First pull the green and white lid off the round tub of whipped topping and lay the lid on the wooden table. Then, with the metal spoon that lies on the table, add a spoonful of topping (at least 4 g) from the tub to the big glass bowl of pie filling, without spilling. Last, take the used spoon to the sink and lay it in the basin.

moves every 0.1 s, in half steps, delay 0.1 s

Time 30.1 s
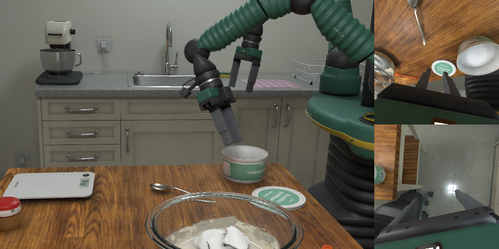C514 R551575678481598491458500591110e638485698 L532588548537586463560509580036e574491560

L449528479521484527500
L451526478521486527500
L451526478521486527500
L451526478521484527500
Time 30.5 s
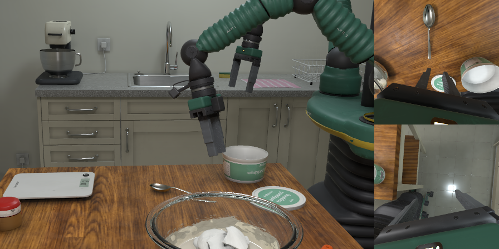C514 R551575678481598491458501591110e638485698 L521594544523595480549506587036e574491552

L449526479521484527500
L452526479518484526500
L458532480516486523500
L467540484513490520500
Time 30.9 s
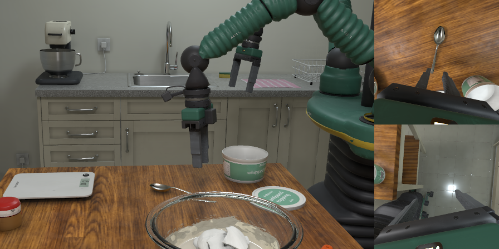C514 R551575678481598491458500591110e638485698 L510601539507600495537502593036e573491545

L482556491
L493564497503498505500
L500542500
L502512499
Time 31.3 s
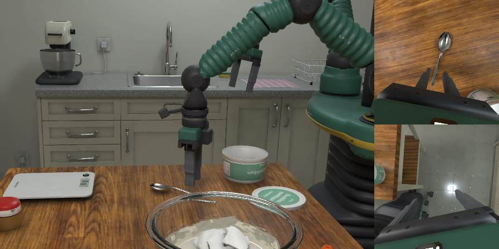C514 R551575678481598491458500591110e638485698 L506613538500600500534500594036e569496541

hold
hold
hold
L500510500
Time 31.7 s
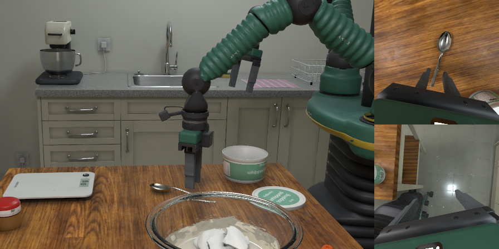C514 R551574678481598491458500591110e638485698 L507613538500600500534500594036e569497540

L498520501502502499500
L498524501
L500522500500502500500
L501522502
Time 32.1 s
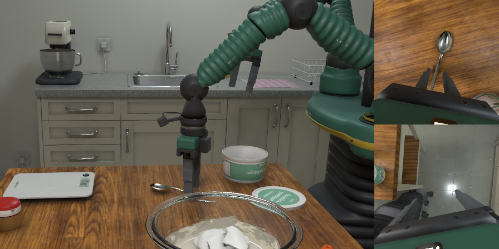C514 R551575678481598491458500591110e638485698 L506618538501600500535499594036e567499540

L500520500
L500512500501502502500
L502502499
hold
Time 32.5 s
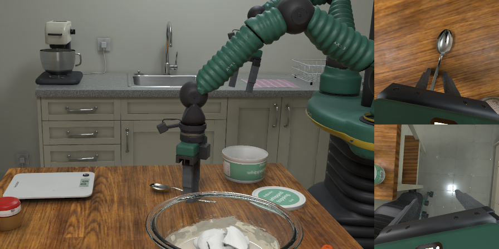C514 R551575678481598491458500591110e638485698 L506621538500600500536499593036e565502540

hold
hold
L502498499500500500464
hold
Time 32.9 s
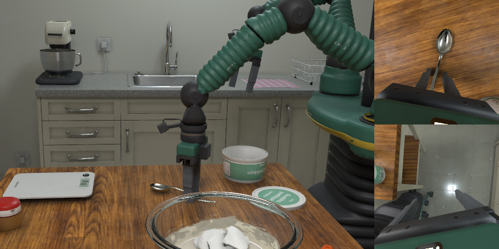C514 R551575678481598491458500591110e638485698 L506621538500600501536499593035e565502540

hold
hold
hold
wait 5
L502478499
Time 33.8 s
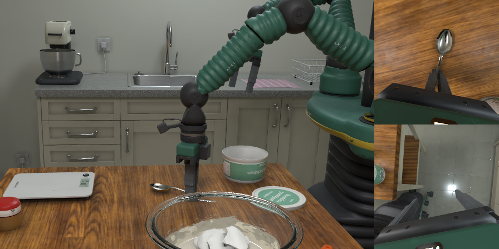C514 R551575678481598491458500591110e638485698 L506621538500600500536500593008e565502540

L502446499
L502422499
L503414498
L507416500
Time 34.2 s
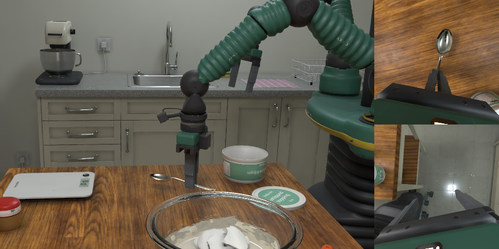C514 R551575678481598491458500591110e638485698 L506612538500600500536500593008e569497540

L513418505
L523430509496504493500
L534448511488510482500
L545462513480514475500
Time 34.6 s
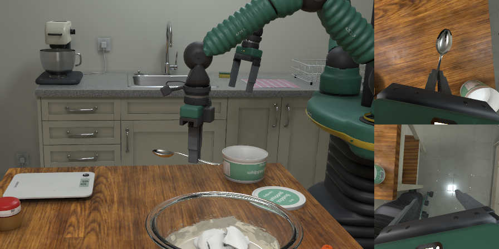C514 R551575678481598491458500591110e638485698 L508596540501600499537500593008e576488542

L552470516477516472500
L556474518477516472500
L559476520478516471500
L559476520478516471500
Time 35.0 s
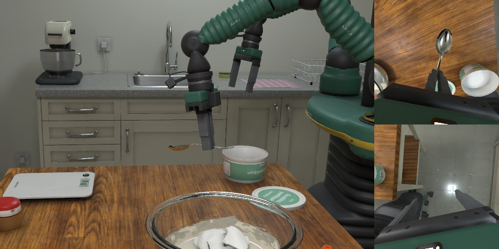C514 R551575678481598491458500591110e638485698 L518589543518597483547506588008e576488549

L559476520478516471500
L559476520478516471500
L559476520478516471500
L558476521478516471500
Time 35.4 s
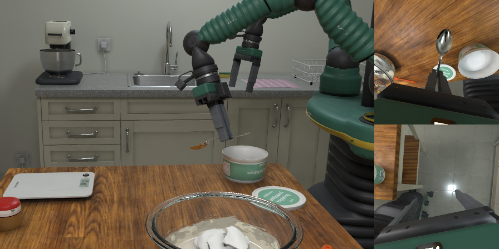C514 R551575678481598491458500591110e638485698 L530584548534588466559509580008e576489557

L557474520478516471500
L557472520479516473500
L557472520479516473500
L557474520478516471500
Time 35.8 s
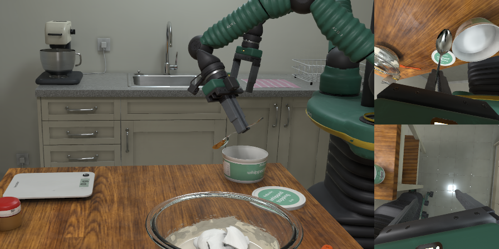C514 R551575678481598491458500591110e638485698 L542579552545573449570508571008e576491565

L555472521478516471500
L555472521479516473500
L555472521479516473500
L542476515483512478500
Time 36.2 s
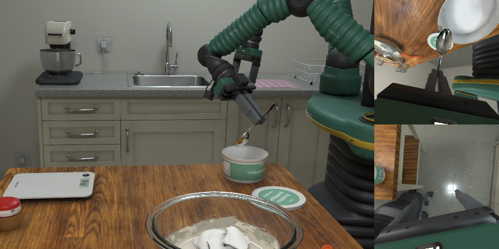C514 R551575678481598491458500591110e638485698 L553574557550554433579503561008e577493572

L522486507
hold
hold
L501498494500500500500
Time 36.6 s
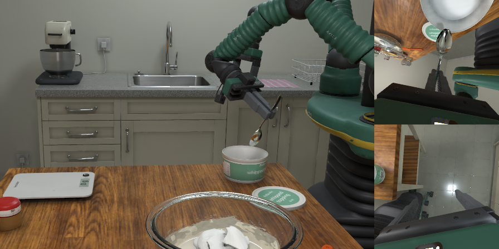C514 R551575678481598491458501591110e638485698 L559571560551544426582500557008e578495576

L501508497
L502526499
L501540502499500498500
L500544500
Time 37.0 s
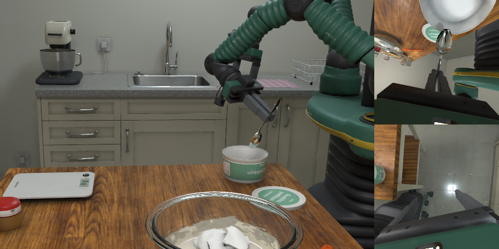C514 R551574678481598491458500591110e638485698 L558573560551543426582500557008e576496577

L500544500
L502542499500500500500
L503542501
L500542500499500498500
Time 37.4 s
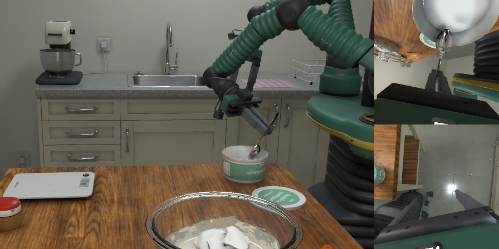C514 R551575678481598491458500591110e638485698 L558583560552542426582500557008e573503579

L500540500500500500500
L499538503505500504500
L497534507512500511500
L496528508523500516500
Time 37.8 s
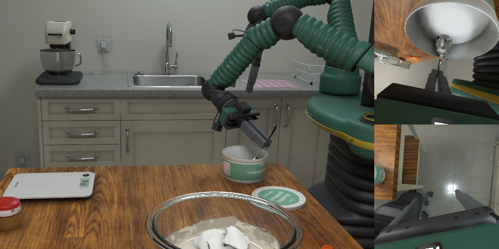C514 R551575678481598491458500591110e638485698 L557593561552544426582499557008e570509580

L493524512531500520500
L490522514532500522500
L488524518532500522500
L486524522532500522500
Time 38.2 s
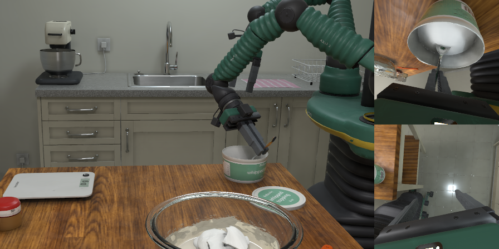C514 R551575678481598491458501591110e638485698 L556599563545562435582500557008e572502577

L488516518533500524500
L496502508533500524500
L505492497532498522500
L508490490532498522500
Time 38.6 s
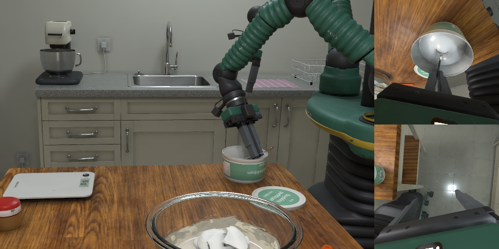C514 R551575678481598491458501591110e638485698 L553603567533581452582500557009e578491570

L508490490532500522500
L506492491531500520500
L506494491531500520500
L506496494533500521500
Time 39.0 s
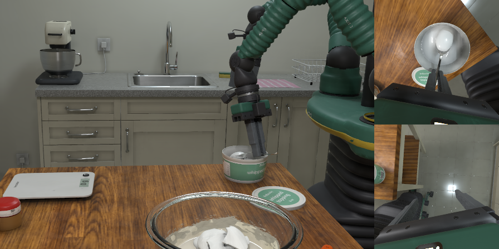C514 R551575678481598491458501591110e638485698 L554601565519594472582500557009e588479560

L505486497533500521500
L503466498531500520500
L502464496523500516500
L502478496513498508500
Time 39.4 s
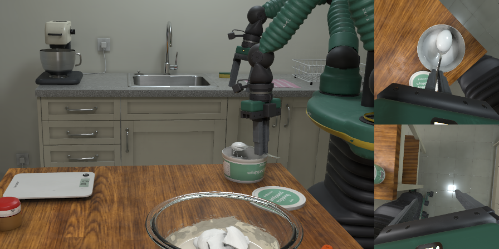C514 R551575678481598491458501591110e638485698 L555598565504600495582500557009e600471550

hold
L499498498500500500500
hold
hold
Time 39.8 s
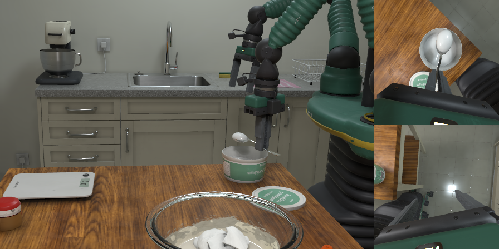C514 R551575678481598491458500591110e638485698 L555596565500600500582500557009e604469548

hold
hold
hold
hold
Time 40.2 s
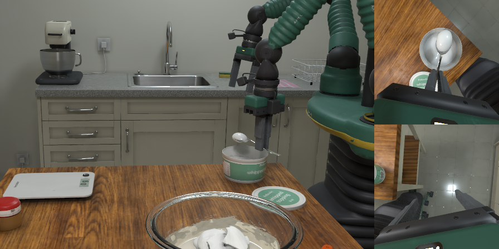C514 R551575678481598491458500591110e638485698 L555596565500600500582500557009e604469548

hold
hold
hold
hold
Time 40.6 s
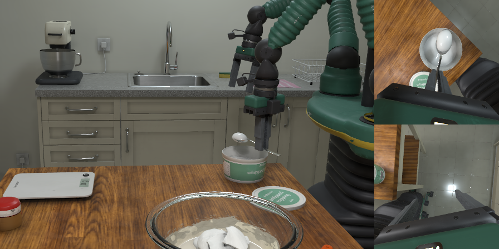C514 R551575678481598491458500591110e638485698 L555596565500600500582500557009e604469548

hold
hold
hold
hold
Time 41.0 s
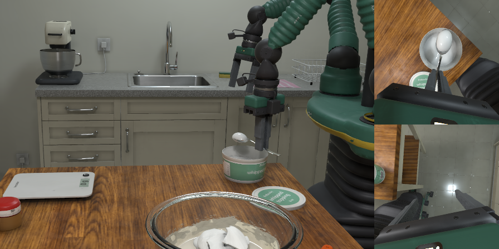C514 R551575678481598491458500591110e638485698 L555596565500600500582500557008e604469548

hold
L491492455500506500500
L479488413500514500500
L476486393501516502500
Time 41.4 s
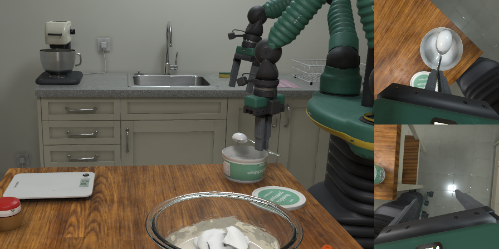C514 R551575678481598491458501591110e638485698 L554596562500600500583500556008e604469547

L478486392500516500500
L476486393498516501500
L477486395498516501500
L475486396498516501500
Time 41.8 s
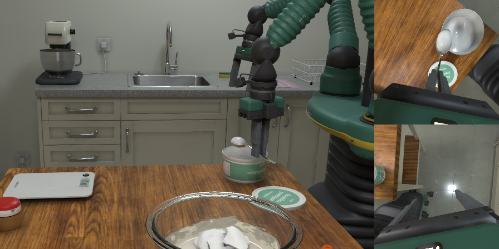C514 R551574678481598491458500591110e638485698 L548593539500600501589499545008e604470540

L474486394498516501500
L474488394498516501500
L475486396498516501500
L477486395498516501500
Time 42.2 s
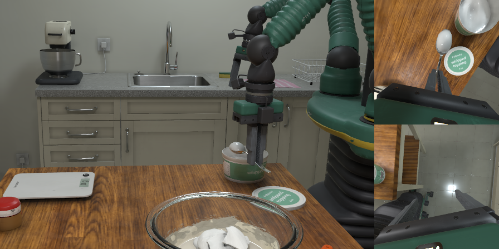C514 R551575678481598491458500591110e638485698 L543591517500600500594500534008e601472532

L477486395498516501500
L475486396500516500500
L475486396500516500500
L475488396498516501500
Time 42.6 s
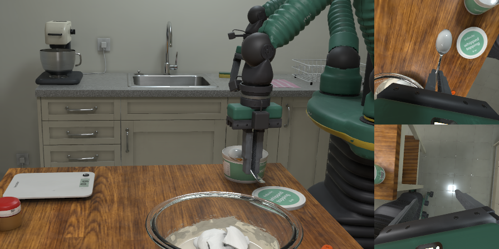C514 R551574678481598491458500591110e638485698 L537588495501600500598499522008e596477522

L475488396499516503500
L475484396499516503500
L475482396497516502500
L477480398489512502500
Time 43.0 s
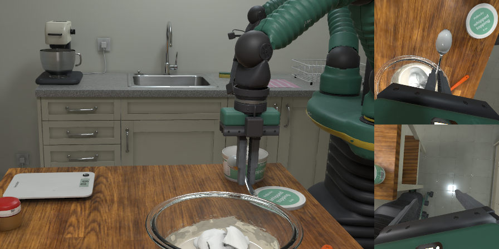C514 R551574678481598491458500591110e638485698 L531586473500600501600499510008e592486511

L477476398481508501500
L478468396473504499500
L478462399466502499500
L478460404461500500500
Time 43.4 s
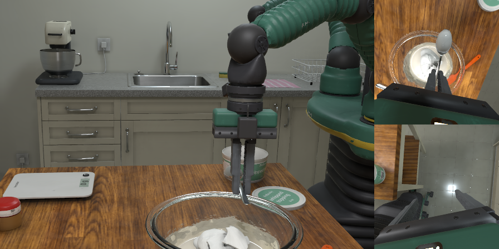C514 R551574677481598491458500591110e638485698 L526581451501599490600499503008e586495504

L479458415460500501500
L484466444460500501500
L489476473460500501500
L495480496461500500500
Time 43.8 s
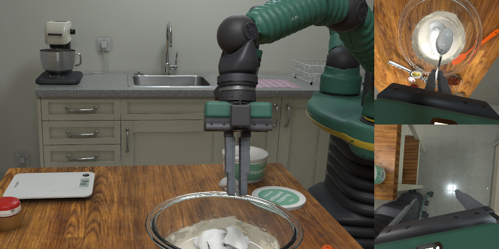C514 R551574677481598491458500591110e638485698 L522574433501593464600500503009e582498506

L497482507461500500500
L498486511461500500500
L497488514463500499500
L497486517463500499500
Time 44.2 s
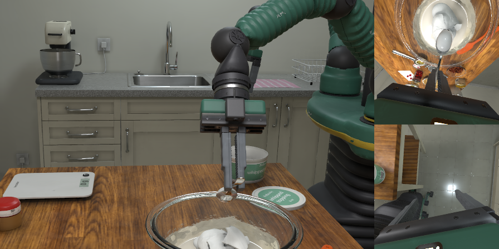C514 R551574678481598491458500591110e638485698 L521572432502579439600500503009e580492518

L498486518463498499500
L499488520461498500500
L499488520461500500500
L498488523463500499500
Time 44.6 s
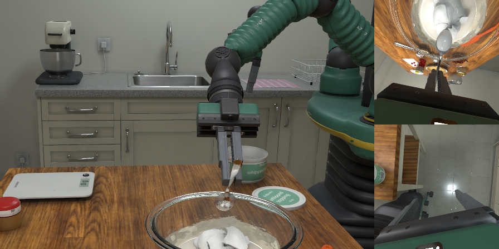C514 R551574678481598491458500591110e638485698 L520570435503560420600500503009e574492531

L500486522463500499500
L499486520463500499500
L499488520463500499500
L500488522463498499500
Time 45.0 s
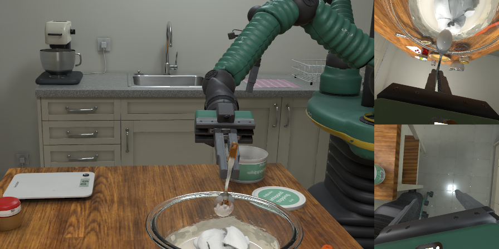C514 R551574678481598491458500591110e638485698 L519567439502536407600500503009e567499545

L499486520461500500500
L499486520461500500500
L499486520466500499500
L502490513478500500500e487534513
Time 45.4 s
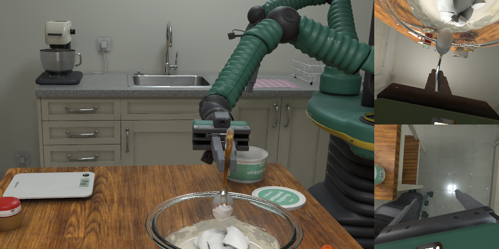C514 R551575678481598491458500591110e638485698 L519565444503509400600500503009e561511556

Le494512499
hold
hold
hold
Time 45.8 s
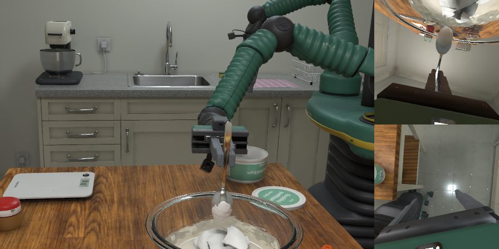C514 R551575678481598491458500591110e638485698 L519564446503500400600500503009e560515558

L502498499
hold
hold
hold
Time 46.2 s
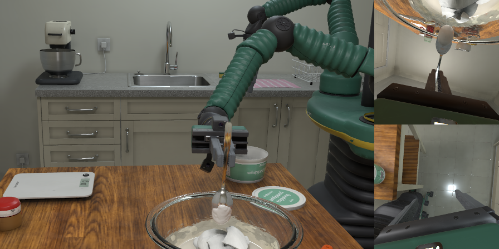C514 R551575678481598491458500591110e638485698 L518564446503500400600500503008e560515558

hold
L503436498
L503374498
L504344499
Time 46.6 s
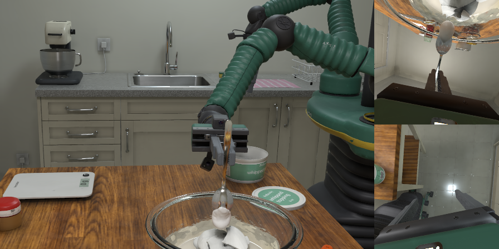C514 R551575678481598491458500591110e638485698 L518555445502500400600500502008e564506558

L506374498
L503532498
L499664498
L496548498
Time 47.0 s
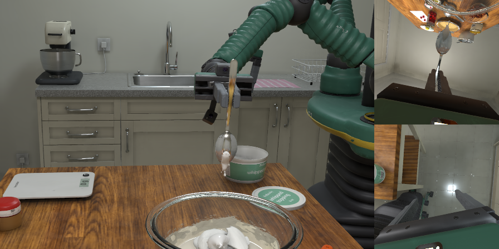C514 R552574678481598491458500591110e638485698 L519542446503501400600501503008e567501558

L498374497
L512458499
L518636502
L504626499e453588495
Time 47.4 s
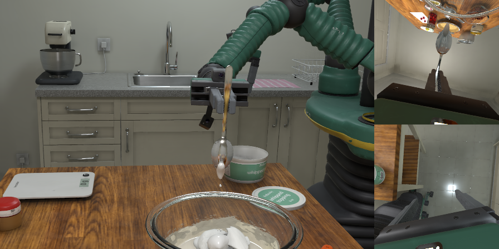C514 R551574678481598491458500591110e638485698 L518543445503502400600501503008e566501558

L492512496
L498462497
L510474500
hold
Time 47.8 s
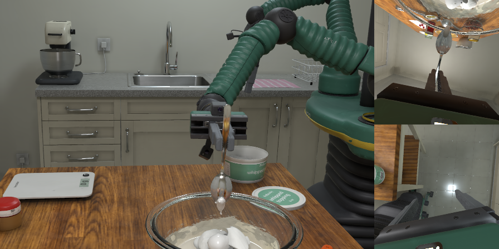C514 R550575678482598491458501591110e638485698 L518555445503500400600500503008e562509558

hold
hold
hold
L501500497
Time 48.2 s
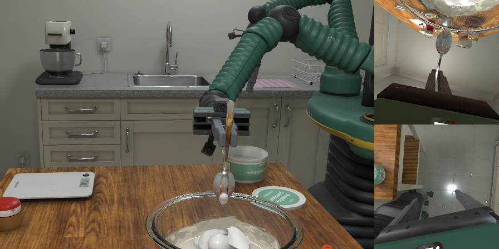C514 R551575678481598491458500591110e638485698 L519554446503500400600500503008e562509558

hold
hold
hold
hold
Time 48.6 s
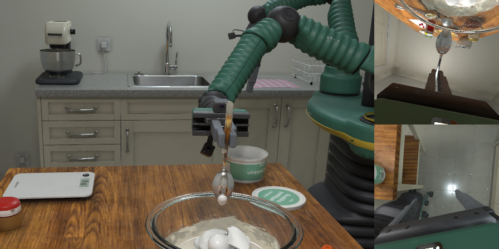C514 R551574678481598491458500591110e638485698 L518555445503500400600500503008e562509558

hold
hold
hold
hold
